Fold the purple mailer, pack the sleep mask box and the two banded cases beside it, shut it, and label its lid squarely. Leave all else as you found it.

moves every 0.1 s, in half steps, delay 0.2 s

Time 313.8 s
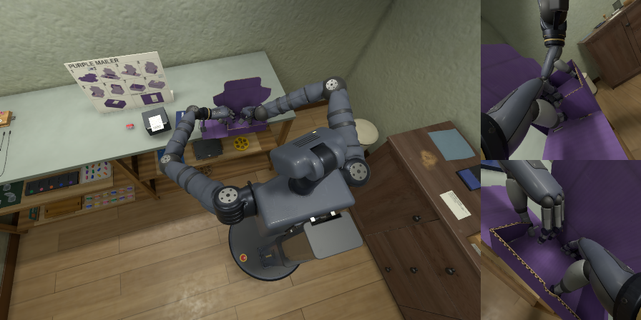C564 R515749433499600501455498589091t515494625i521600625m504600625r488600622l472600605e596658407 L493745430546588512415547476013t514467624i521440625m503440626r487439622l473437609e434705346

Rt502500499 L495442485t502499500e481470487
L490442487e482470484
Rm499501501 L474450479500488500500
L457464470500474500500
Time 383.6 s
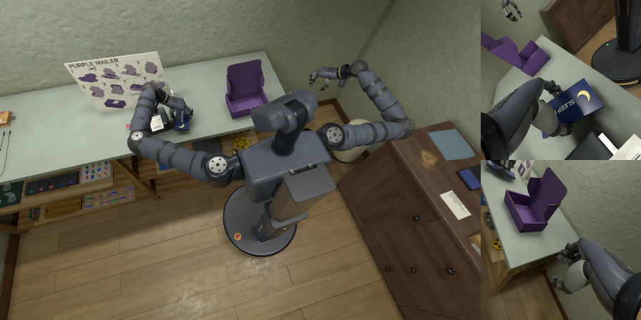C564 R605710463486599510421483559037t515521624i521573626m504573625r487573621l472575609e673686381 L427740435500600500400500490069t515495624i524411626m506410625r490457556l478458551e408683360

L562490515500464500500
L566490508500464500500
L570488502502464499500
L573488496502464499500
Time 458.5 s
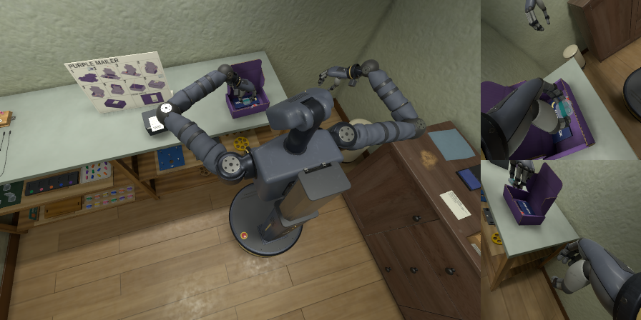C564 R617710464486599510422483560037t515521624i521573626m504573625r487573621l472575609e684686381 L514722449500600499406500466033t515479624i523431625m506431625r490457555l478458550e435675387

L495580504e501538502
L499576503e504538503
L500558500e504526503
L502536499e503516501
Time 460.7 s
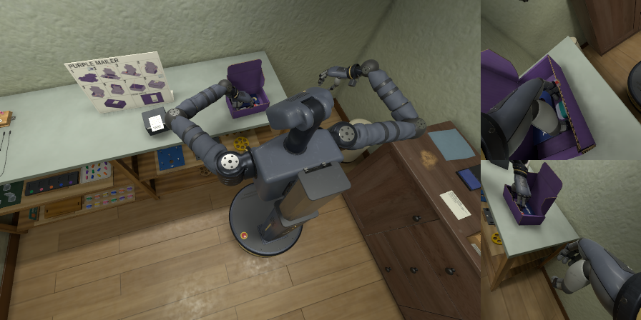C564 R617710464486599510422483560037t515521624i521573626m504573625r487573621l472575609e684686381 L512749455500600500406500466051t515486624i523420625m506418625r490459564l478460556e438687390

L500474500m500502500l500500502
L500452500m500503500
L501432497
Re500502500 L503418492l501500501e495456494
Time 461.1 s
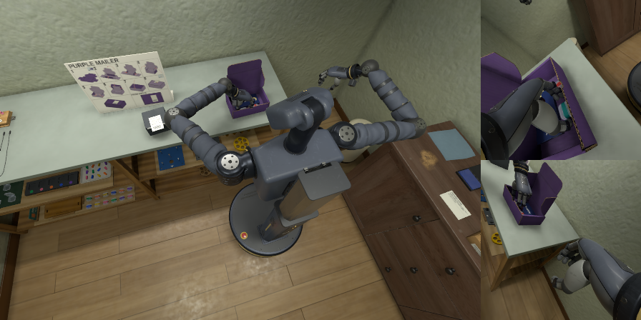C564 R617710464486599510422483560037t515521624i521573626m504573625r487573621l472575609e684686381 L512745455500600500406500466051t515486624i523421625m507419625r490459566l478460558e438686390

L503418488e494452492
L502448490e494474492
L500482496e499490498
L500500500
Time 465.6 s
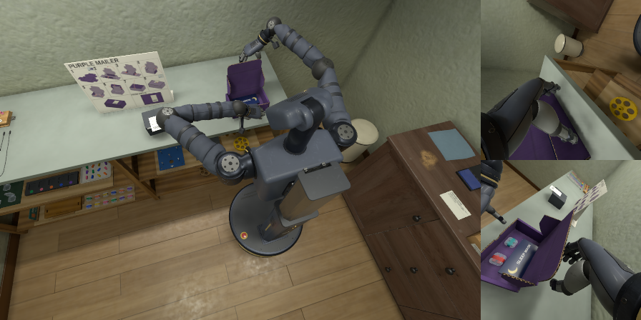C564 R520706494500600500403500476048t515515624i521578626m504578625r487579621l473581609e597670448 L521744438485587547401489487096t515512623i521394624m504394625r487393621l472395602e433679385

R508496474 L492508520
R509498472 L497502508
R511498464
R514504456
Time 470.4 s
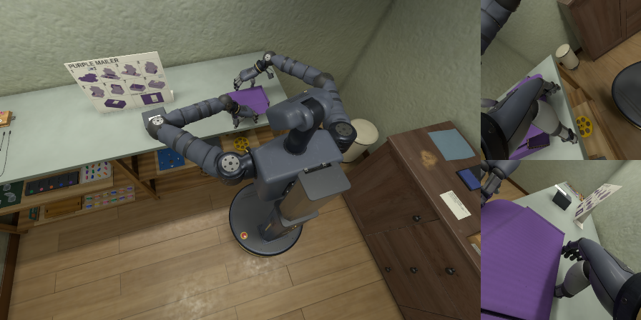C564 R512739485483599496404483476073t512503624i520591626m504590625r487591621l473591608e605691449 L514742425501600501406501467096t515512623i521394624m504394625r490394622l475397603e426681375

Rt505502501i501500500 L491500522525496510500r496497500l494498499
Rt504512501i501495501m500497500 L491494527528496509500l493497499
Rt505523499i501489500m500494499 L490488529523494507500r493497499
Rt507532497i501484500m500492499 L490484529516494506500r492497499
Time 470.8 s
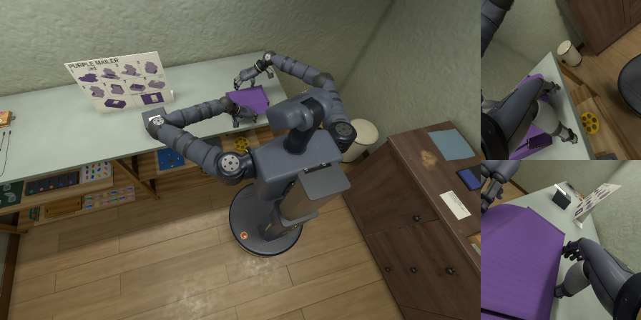C564 R512739486483599496404483476074t511502624i519591626m504590625r487591621l473591608e605691449 L513744428496599512405500468096t515512623i521394624m504394625r492394622l475397603e425682375

Rt506523497m500495499 L494474520505496502500l494499500
Rt504503500i502496500m500501500 L501466511496496497500r494499499e504474505
Rt502489502i502503500m500504501 L500466513495496498500l495501501e505476506
Rt502485502i501506500m500505501 L495472518r497500499l496502501
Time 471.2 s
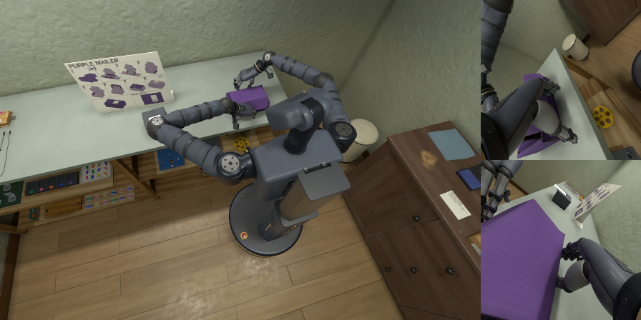C564 R512739485483599496404483476038t513529623i519580626m504583624r487591621l473591608e605691449 L511741433493597524405501468096t515512623i521394624m504394625r487392622l472393601e425680374

Rt502486501i501507500 L493478519r499500500l497503502
Rt503488501i501507500m500502500 L494480516r499500500l498503502
Rt503491501m500502500 L495488509r500500501l498502501
Rt503493500i501504500 L496496506l498504502
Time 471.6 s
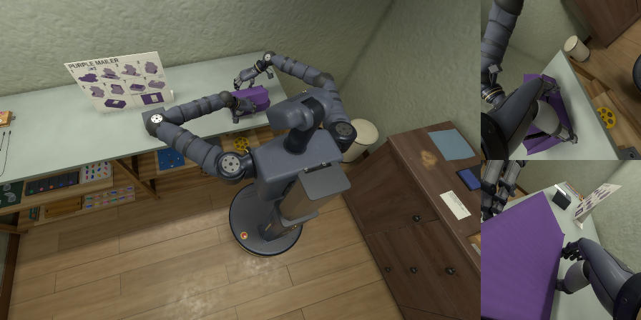C564 R512739485483598496404483476053t512517624i520583626m504588625r487591621l473591608e605691449 L511735435494597522406501467096t515512623i521394624m504394625r484392621l470393601e426676375

Rt502494500 Lr501500500
Ri501503500m500501500 Lr501500500l498502501
Rt502496500 Lr502500500
hold
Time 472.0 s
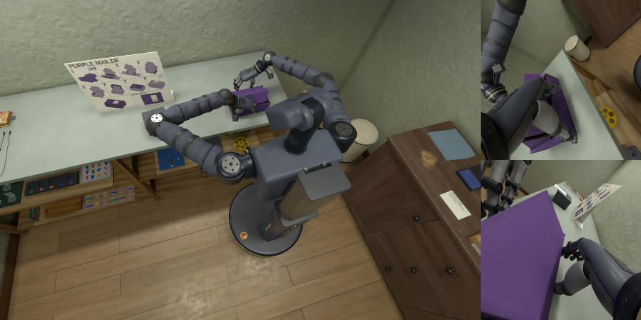C564 R512739485483599496404483476064t513509625i520587626m504589625r487591621l473591608e605691449 L511733436493597522406501467096t515512623i521394624m504394625r485393622l472397603e426676375

Li501491496m500488498r499491497l497499499
Ri501502500 Li502491496m500480494r496481492
Rt501498500 Li503492496m500480493r495482491
Li503492496m500481491r493483489
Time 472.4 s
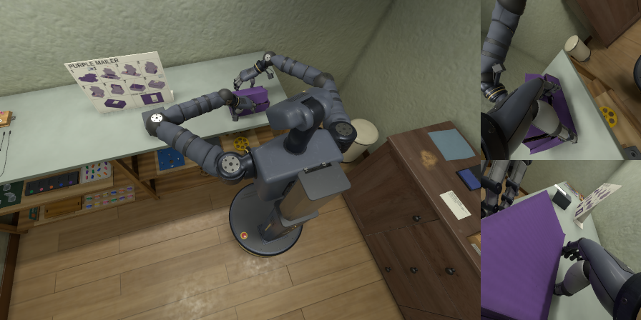C564 R512739485483599496404483476068t514506625i520588626m504590625r487591621l473591608e605691449 L511734437493597522406501467096t515512623i521393624m504391625r487391621l473399604e426676375

Li502492496m500483490r491484488
Li501492496m500486491r492485486
Li501492495m500490493r496486485
Li501492495m500493495r501487484
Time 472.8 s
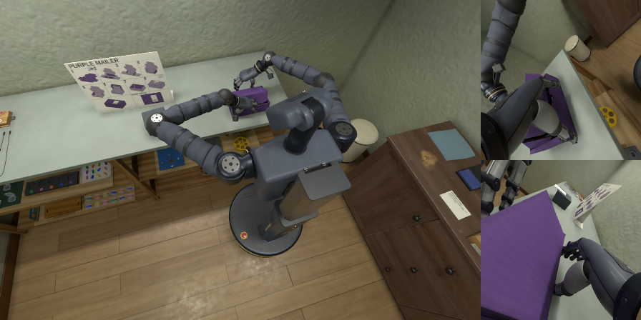C564 R512739485483599496404483476069t514505625i520589626m504590625r487591621l473591608e605691449 L511734437493597522406501467096t515512623i524385620m504364614r479367608l473399604e426676375

Rt501500500 Li500493495m500495496r504496496
Li500493495m501495497r504502504
Li500493495m501496497r503505507
Li501493495m500496497
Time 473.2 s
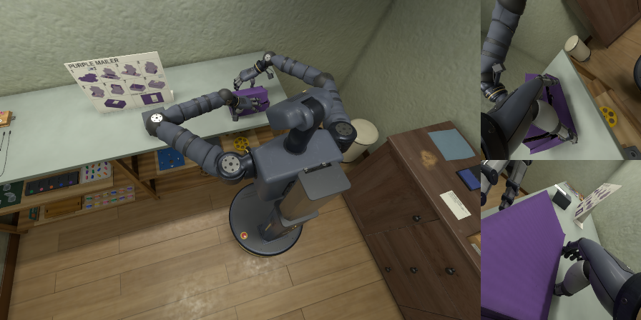C564 R512739485483599496404483476069t514505625i520589626m504590625r487591621l473591608e605691449 L511734437493597522406501467096t515512623i525378616m504352606r477351591l473399604e426676375

Rt501499500 Li501493495r501502502
Li501493494
L499502507497500499500i501493494
L498506514496502500500i501493494
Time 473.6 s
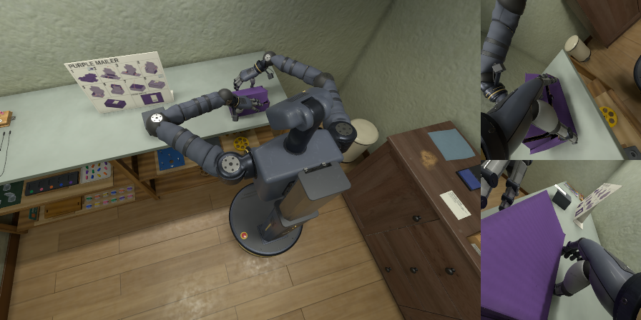C564 R512739485483599496404483476069t514506625i520589626m504590625r487591621l473591608e605691449 L511734437493597522406501467096t515512623i525372612m504346602r480356598l473399604e426676375

L498510514i501493494
L498510510i501494494
L499516503i500494493
L500520500i500494493
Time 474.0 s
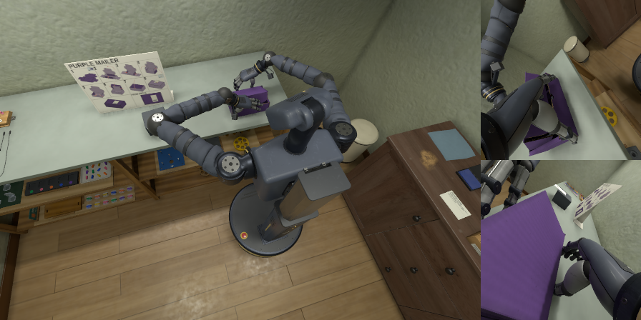C564 R512739485483599496404483476069t513506625i520589626m504590625r487591621l473591608e605691449 L510735438494598520405501468096t515512623i526364606m504346602r480357599l474400605e427677377

L501522497
L500520496i501494493
L501520493i501494493
L501520493i501495493
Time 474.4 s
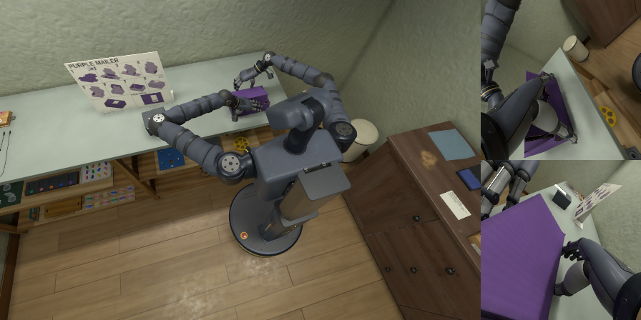C564 R512739485483599496404483476069t513506625i520589626m504590625r487591621l473591608e605691449 L511739438494598520405501468096t515512623i526361602m504346602r480357599l474400605e427679377

L501520493i500497496
L502518495
hold
hold
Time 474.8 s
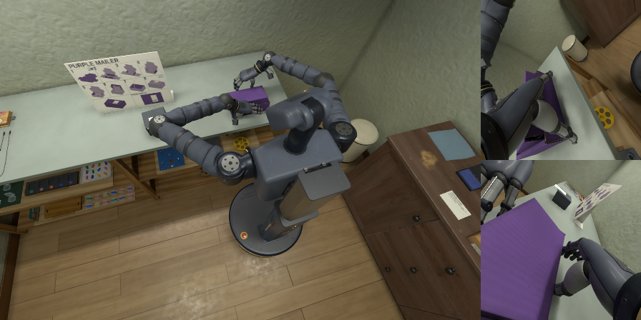C564 R512739485483599496404483476069t513506625i520589626m504590625r487591621l473591608e605691449 L511743436494598520405501468096t515512623i527356597m504346602r480357599l473399604e426681377

hold
R500470513500502500500
R502444523499504498500
R505446496502502490500t501498500m500501500
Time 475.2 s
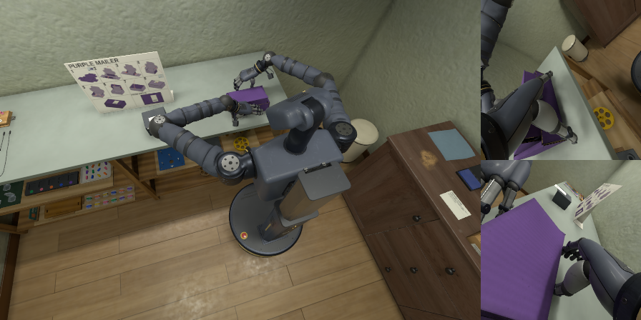C564 R512739485483599496404483476069t513506625i520589626m504590625r487591621l473591608e605691449 L511744436494598521405501468096t515512623i526356597m504346602r480357599l472399604e426682377

R506468457505500482500
R509476440506500480500e524450500
R511476435504500480500 L499502498
R517476423502500486500
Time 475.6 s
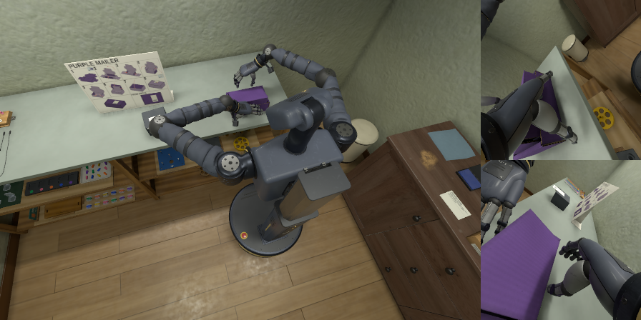C564 R513729483490599498403490478071t515504625i521590626m504590625r487591621l473591608e606684449 L511744436494598521405501468096t515512623i526356597m504346602r480357599l471399604e426682377

R523480414
R520498435e543484493
R512514465e522496496
R503514488
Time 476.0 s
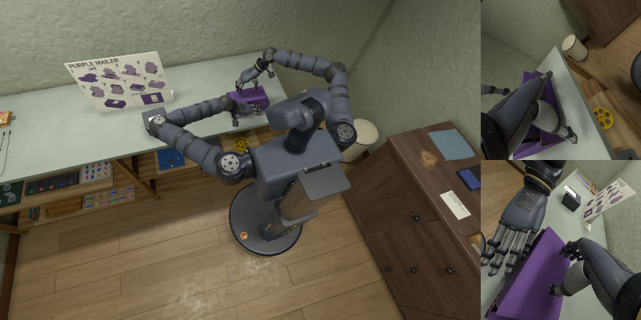C564 R517725466500600500403500478072t515504625i521590626m504591625r487591621l473591608e614675448 L511744436494598520405501468096t515512623i526356597m504346602r480357599l470398604e426682376

Ri500501500
hold
R500502500i500501499
hold
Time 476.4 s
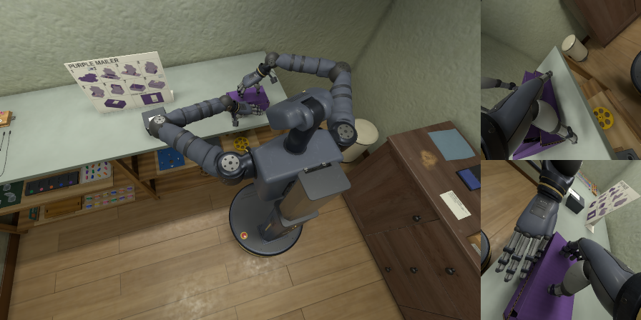C564 R519727462500600500403500478072t515504625i521590626m504591625r487591621l473591608e617674448 L511744436494598520405501468096t515512623i526356596m504346602r480357599l471398604e426682376

hold
R500504500500502500500 L502498490
R500506500 L504492476e493490490
R502510495500502500500 L494480454e484484472
R503512488t500499499 L477466438r501499499e469482444
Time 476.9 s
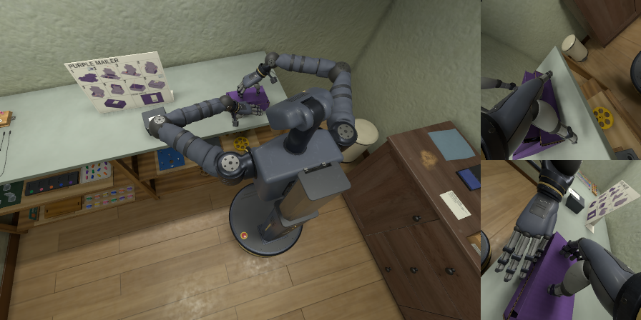C564 R519727462500600500402500478072t515503625i521591625m504591625r487591621l473591608e617675448 L511744435494598520405501468096t515512623i526356596m504346602r480357599l470398604e426681376

R505516482 L450452437e460478417
R505520482 L436450449r502499499e460482406
R502522490i500500501 L455468470e477490438
R501522497
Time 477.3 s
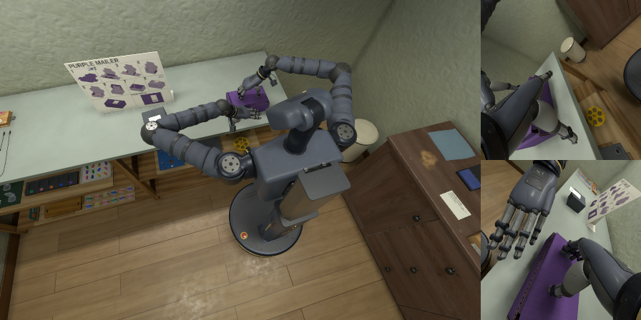C564 R519730460500600500402500479073t515503624i521591625m504591625r487591621l473591608e618675448 L506737423494598520405501468096t515512623i526356596m504346602r481356598l470399604e420678365

R502520499
R501514502t500501501
hold
R502508499
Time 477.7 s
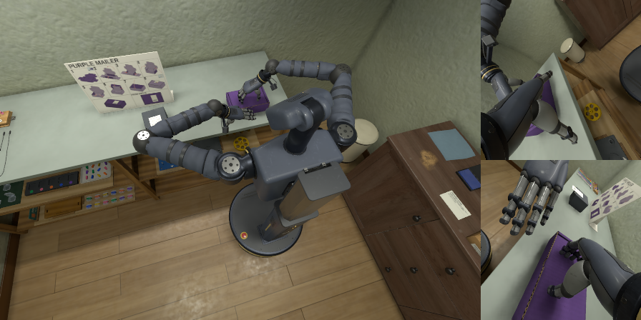C564 R519733458500600500402500479074t515502624i521591626m504591625r487591621l473591608e619677448 L500733420494598520405501468096t515512623i526356596m504346602r482356598l470399604e417676357

R500500500
R501484502
R500454500m500500501
R499432498e498460496
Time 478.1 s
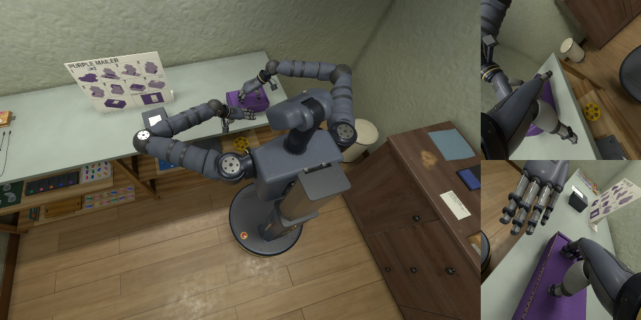C564 R520733458499600500402499479073t515503625i521591626m504591625r487591621l473591608e619677448 L500733420494598520405500468096t515512623i526356596m504346602r482356598l470399604e417676357

R499452498e503472496
R500482500e497488499
hold
hold
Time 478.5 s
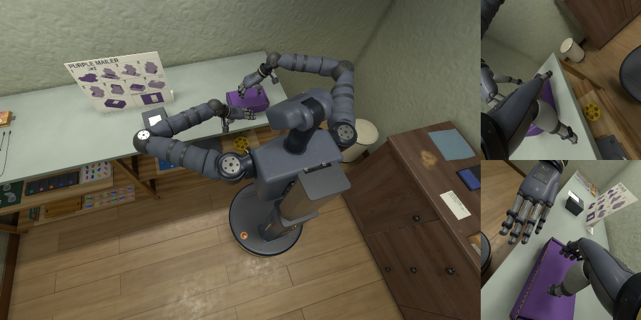C564 R520723458500600500402500479073t515503625i521591626m504591626r487591621l473591608e619672447 L500733420494598520405500468096t515512623i526356596m504346602r482356598l470399604e417676357

B499500501
B494500510
B484500527
L498498496 B473499545
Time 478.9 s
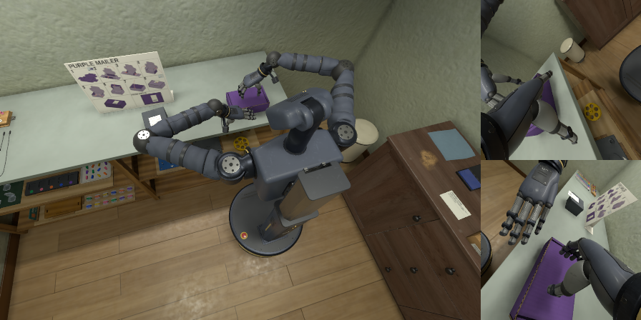C564 R520723458500600500402500479073t515503625i521591626m504591626r487591621l473591608e619671447 L500733420494598520405500468096t515512623i526355596m504346602r482356598l470399604e418676357

R498496490 B465498557
L498496492502500499500 B461498562
B462498559
R502500504 B468498551
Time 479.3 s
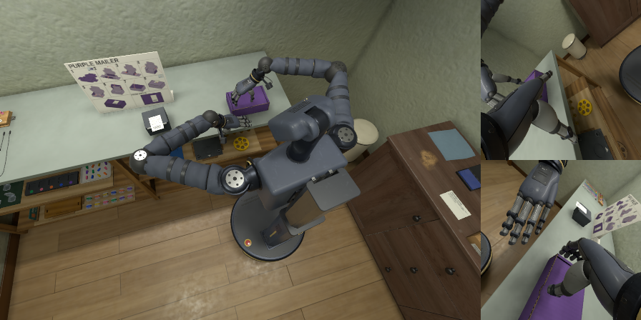C564 R508723443500600500405500467073t515503625i521591626m504591626r487591621l473591608e609671444 L494733403491598519410500457096t515512623i526355596m504346602r482356598l470399604e419676330

B477499537
R500502504 B488500517
hold
R502504508 L502502508
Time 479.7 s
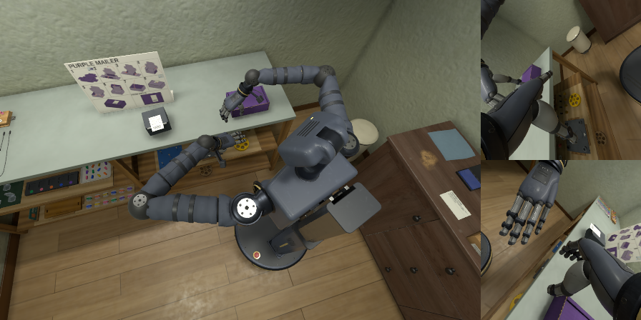C564 R497722421500600500412500453073t515503625i521591626m504591626r487591621l473591608e596671438 L489733379489598518418501443096t515512623i526355596m504346602r482356598l470399604e427677295

hold
hold
hold
hold
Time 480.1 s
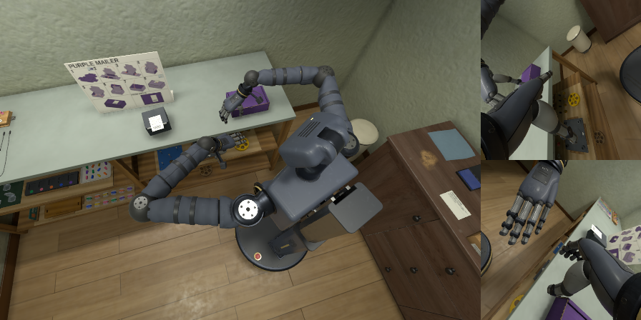C564 R497723421500600500412500453073t515503625i521591626m504591626r487591621l473591608e596671438 L489733379489598517418501443096t515512623i526355596m504346602r482356598l470399604e427676295

R501500502
L500500500
hold
Ll500499499
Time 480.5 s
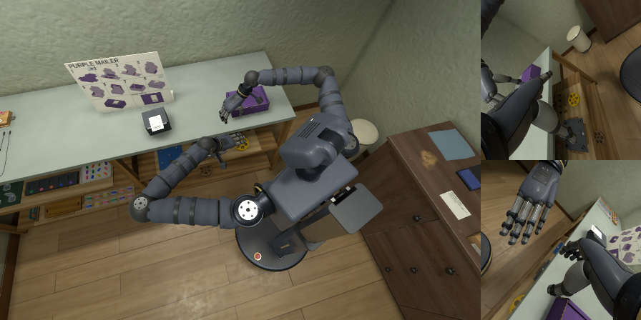C564 R497723421500600500412500453073t515503625i521591626m504591626r487591621l473591608e596671438 L489733378489598517418501443096t515512623i526355596m504346602r482356598l470399604e427676295

Li499502502m500502502
Li495512512m499532521r500512511l500501500
Li492525521m500578519r503557523l500525505
Li491531520m502600480r506594497l505553490
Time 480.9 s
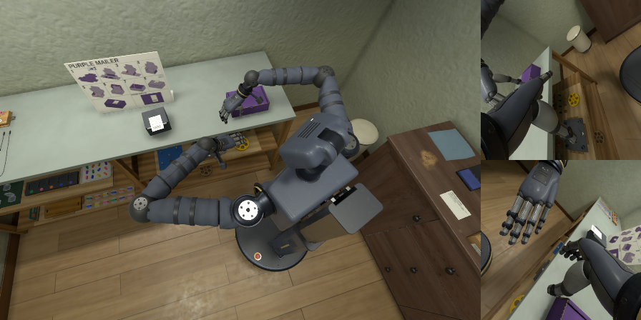C564 R497723421500600500412500452073t515503625i521591626m504591626r487591621l473591608e596671438 L489733378489598517418501443096t515512623i526356597m504347603r482356598l471400605e427676294

Li494524513m503572451r507585456l508556462
Ll509529453
Ll502506470
Lm500501495l500500490
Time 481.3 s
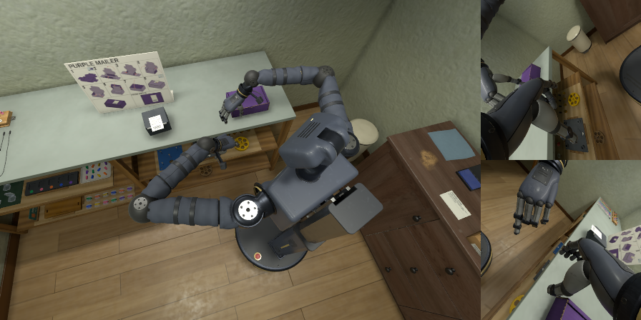C564 R497723421500600500412500452073t515503625i521591626m504591626r487591621l473591608e596671438 L489733378489598517418501443076t515512623i516389622m505452594r488451597l477455593e427676294

Rm500499500r500498500l499498501 Lt500496501i500502501r500499496l500500495
R510500517500502500500t500508500i500492500m500490500r500490500l499489501 L476496505506494495500t500486502i500510502
R526498541500506500500t500510500i500490500m500488500r500488500l500488501 L441492510516486488500t500484501i500511501
R534498553500508500500t500509500i500490500m500488500r500488500l500490499 L421490511523480483500t500487500i500513500r500500499
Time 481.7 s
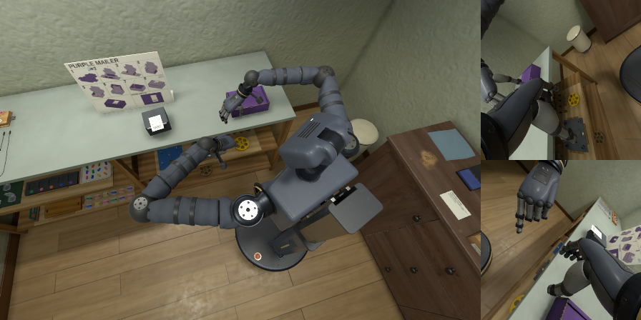C564 R497723421500600500412500452072t515503625i521591626m504591626r487591621l473591609e596671438 L489733378489598517418501443070t515511623i515395624m506457575r490460569l479461562e427676294

R536498556500508500500t500509500i500489500m500487500r500488500l500491499 L417488511525478482500t500491500i500511500
R536498556500508500500t500509500i500488500m500494500r500493500l500496500e531504501 L417488511525478482500t500487500i500513500
R536498556500508500500t500510499i500494499m500494499r500495500l500496500e530496499 L417490513523480483500t500486500i500513500
R536498556500508500500t500500499i500497499r500497500 L417490513524480484500i500512500
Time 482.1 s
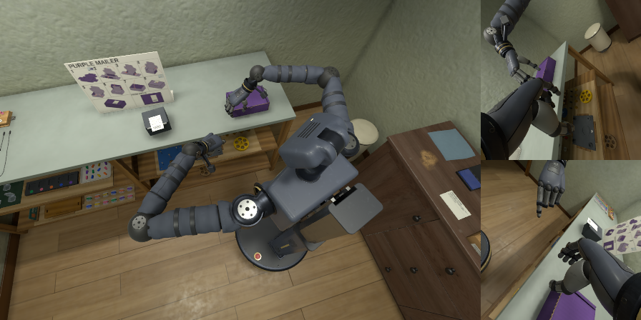C564 R504722433500600500409500458044t515516625i521576626m504573626r487574622l472574609e605673438 L472730382497594533429522433042t515492625i515413625m506457574r490460566l479461560e429682275

R536496556500506500500t500503499i500496499m500496499l500498500 L417490513524478484500t500491500i500512500
R534498557500506500500t500503500i500497500m500499500 L417490513525478482500t500502500i500501500
R534498557500508500500t500503500i501500500 L417490513525480482500t500496499i500505499m500500499r500500499l500500499
R536498556500508500500t500499500i500501500 L417490513524480484500t500496500i500504500m500499500r499500500l501500500
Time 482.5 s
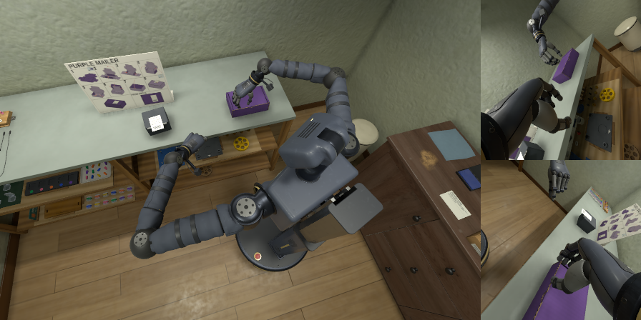C564 R511722443500600500407500462034t515520624i521570625m504569625r487570621l472572609e609674438 L456728384502588547442540429022t515479625i515427625m506457574r490460566l479461560e431685268

R535498554502508499500t500501500 L419490512524478484500t500496500i500504500r499500500
R530500550502508499500t500506499i500497500m500498500e513498498 L430492511522480485500t500499500i499500500m500500501r500500501
R525498539t501510498i500495499m500497499e506494499 L445492511516486488500t500496499i500504499m500500499r501500499l500500499
R520498533500504500500t500499500i500501500m500500501 L454492511515488490500t500499500i499500500m500501500r501500500l499500500
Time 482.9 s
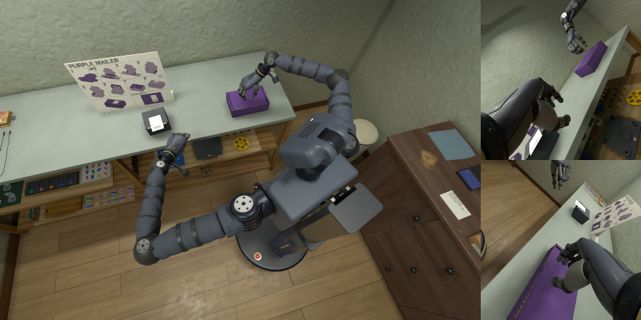C564 R519722456500600500405500468032t515523624i521570625m504569625r487570621l472572609e614676438 L438725388504578563460559430017t515476624i516431625m506456574r490460566l479461560e433689264

R521498534500506500500t500497501i500502500m500501500 L451494508515486490500t500496499i500504499m500500499r500500499l500500499
R528498544500506500500i500502501 L436494510518484487500t500492499i501507499m500500497r500500497l500500498
R534498553500506500500m500501500 L424490512524480484500t500501500i500499500m500500501r499500500l501500500
R536500556500508500500 L420492514525478482500t500498500i500501500m500500501
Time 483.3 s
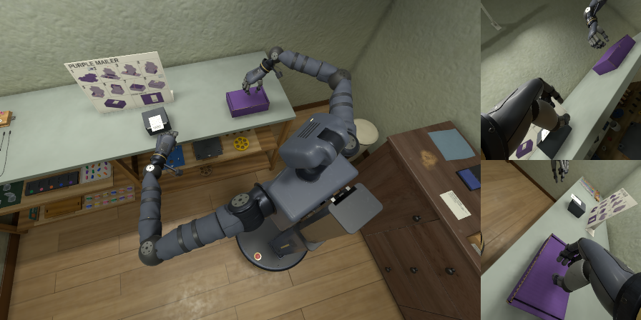C564 R524721464500600500404500472027t515526624i521569625m504568625r487570621l472572609e616675437 L427724390503569572473570434014t515473624i515433625m506457574r490460566l478461559e434698264

R534498557500508500500 L418490515525478482500t499504501i499496501m500500502r500500502e522582532
R535498554500508500500 L420488514525478483500t500503501l500500501e524582542
R529498548502506499500 L430492511522480485500e523568540
R517500527501504497500 L461496507e513538527
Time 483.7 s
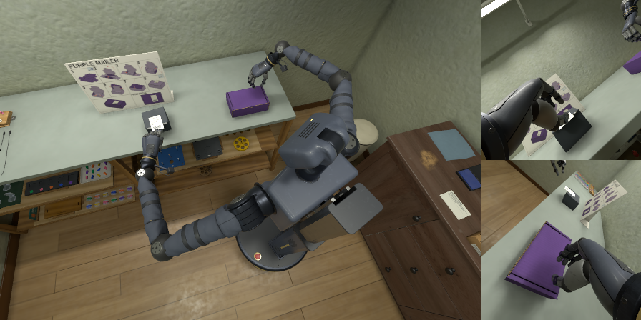C564 R531721476499600500403499477029t515525624i521569625m504569625r487570621l472572609e617677437 L409721393500555583492583445010t515471624i515434625m506457574r490460566l479461559e438715269

L490498502504496498500e504512509
R502498499500500500500 Le500502500
hold
R500500500
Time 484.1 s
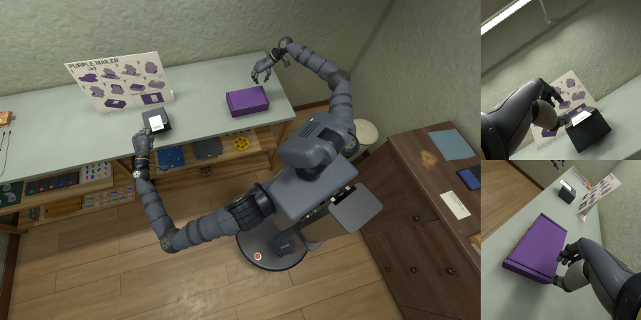C564 R535721483500600500402500480029t515525624i521569625m504569625r487570621l472572609e616677438 L399720395495547588503588453014t515474625i515432625m507457574r490460566l479461560e441724274

hold
hold
L497522504500502500500
L494554510e523544534
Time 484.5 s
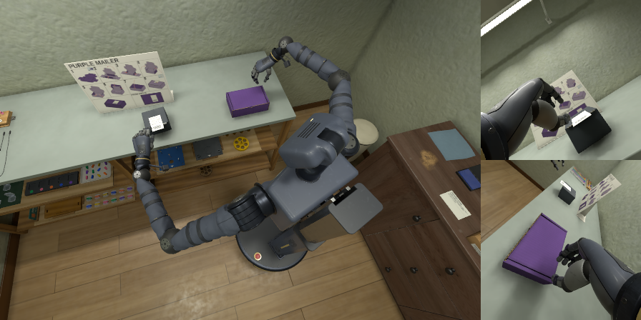C564 R535721483500600500402500480029t515525624i521569625m504569625r487570621l472572609e616677438 L400720395495547588503588453014t515474625i515432625m507457574r490460566l479461560e441724274

L493564519500502500500e529556546
L497554526e524544546
L498532534e515528546
L499512540e510518548
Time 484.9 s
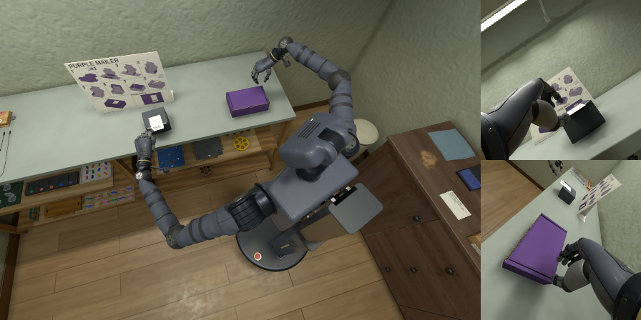C564 R535721483500600500402500480029t515525624i521569625m504569625r487570621l472572609e616677438 L399729397496547588502588453014t515474625i515432625m507457574r490460566l479461560e445731280

L499504540e507514548
L499500536e505508542
L499500527
L499498516
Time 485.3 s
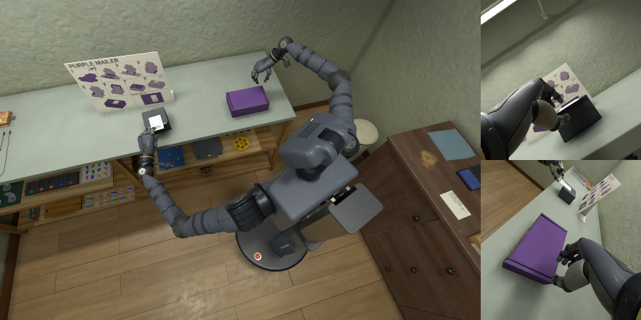C564 R535721483500600500402500480029t515525624i521569625m504569625r487570621l472572609e616677438 L398733405497547588502588453014t515474625i515432625m507457574r490460566l479461560e447736291

L500498509
L499500503
hold
hold
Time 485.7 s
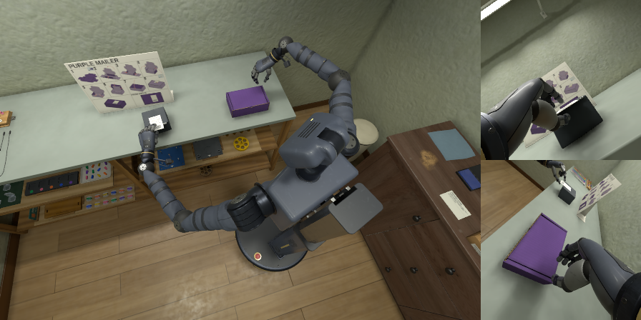C564 R535721483500600500402500480029t515525624i521569625m504569625r487570621l472572609e616677438 L398733409496547588502588453014t515474625i515432625m507457574r490460566l479461560e447736295

Lt500497500i500501500
Lt500494500i500504500
Lt500494500
Lt500495500i500505500
Lt500495500i501505500
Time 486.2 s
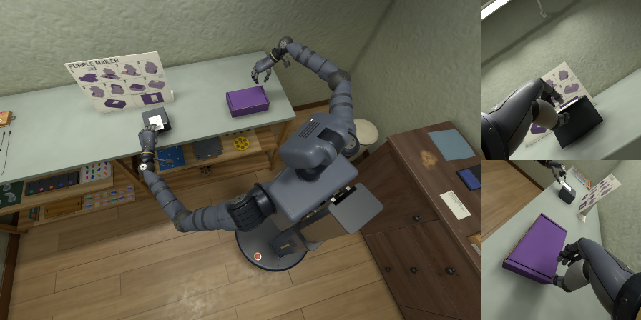C564 R535721483500600500402500480029t515525624i521569625m504569625r487570621l472572609e616677438 L398733409496547588502588453009t515470625i515435625m507457574r490460566l479461560e447736295

Lt500495500i501505500
Lt500495500i501505500
Lt500495500i500505500
Lt500495500i500505500
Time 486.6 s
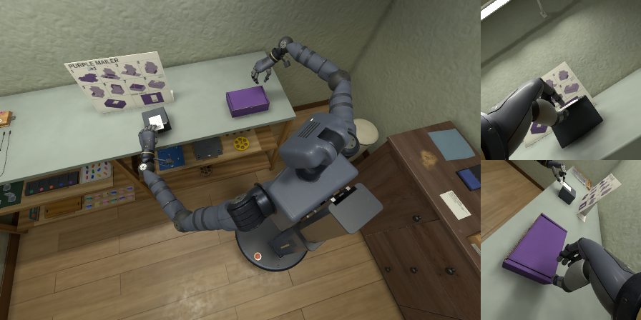C564 R535721483500600500402500480029t515525624i521569625m504569625r487570621l472572609e616677438 L398733409496547588502588453000t515464625i516440625m507457574r490460566l479461560e447736295

Lt499495500i500505500
hold
Lt500495498i501504498l500500499
Lt501491496i501509496m500500498r500500498l500500498
